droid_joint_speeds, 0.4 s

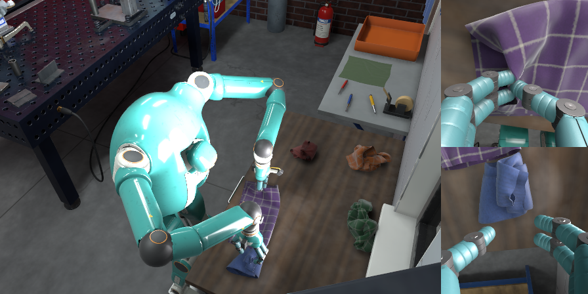R joints 86 66 -84 112 90 -75 68, 420 -212 911, 1 0 -100, 100 -8 1, 44, tips 0 -31 146, 12 30 147, -12 30 147. L joints 70 55 -80 123 -110 78 1, 332 145 822, 0 0 -100, 12 -99 0, 0, tips 0 4 142, 12 -6 144, -12 -6 144. Torso joints 486. Base. Camera 658 -836 2078, -33 63 -70, 91 42 -4

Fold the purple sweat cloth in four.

[0.00, 0.00, 0.00, 0.00, 0.00, 0.00, 0.00, 0.65, 0.000, 0.000, 0.000, 0.000, 0.000, 0.000, 0.000, 0.000, 0.000, -0.05, 0.04, -0.07, 0.00, -0.08, -0.08, -0.02, 1.00, 0.000, 0.000, 0.000, 0.000, 0.000, 0.000, 0.000, 0.000, 0.000, 0.000, 0.000, 0.000, 0.000]
